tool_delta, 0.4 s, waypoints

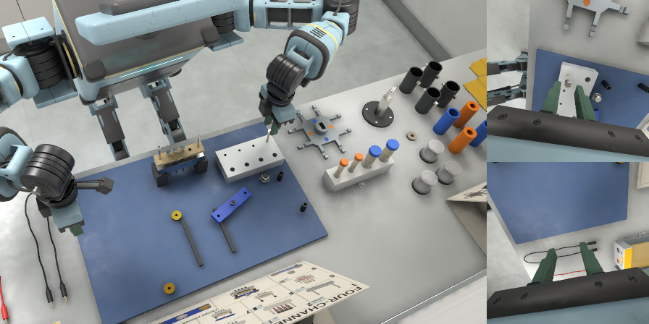R -261 885 378, 0 100 0, 42 0 -91, 42. L 183 948 708, 0 100 0, 42 0 -91, 26. Base. Camera 1066, 10 85 52, 99 -11 0

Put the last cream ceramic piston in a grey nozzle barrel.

L501500522 B500500500
